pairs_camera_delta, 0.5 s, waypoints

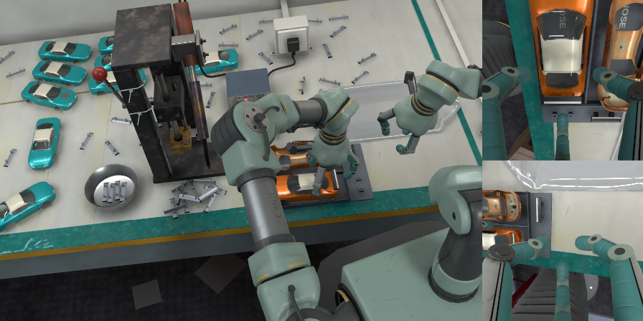R 366 -57 1324, -11 40 91, 90 42 -8, 39, tips 0 -27 146, 24 13 146, -23 14 147. L 206 37 1379, 2 62 79, -55 -65 52, 87, tips 0 52 147, 45 -26 146, -45 -26 146. Base. Camera 1192, -11 -61 -79

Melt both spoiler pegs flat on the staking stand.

R: position x=+0 y=+0 z=+0 grip=-1 thumb thumb_x=+0 thumb_y=+0 thumb_z=+0 index index_x=+0 index_y=+0 index_z=+0 middle middle_x=+0 middle_y=+0 middle_z=+0 | L: position x=-3 y=+18 z=+23 rotation rx=-0.1 ry=-0.3 rz=-0.4 grip=+1 thumb thumb_x=+0 thumb_y=+0 thumb_z=+0 index index_x=+0 index_y=+0 index_z=+0 middle middle_x=+0 middle_y=+0 middle_z=+0 | base forward=+0 left=+0 turn_left=+0.0
